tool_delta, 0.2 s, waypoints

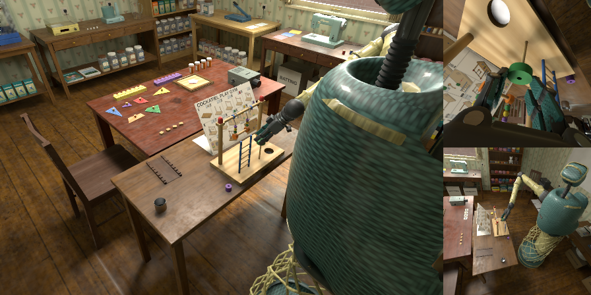R 197 808 1111, -57 81 17, -27 1 -96, 45. Base. Camera 977, 0 62 79, 100 0 0

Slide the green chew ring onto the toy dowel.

R506500508500500500490 B500500500
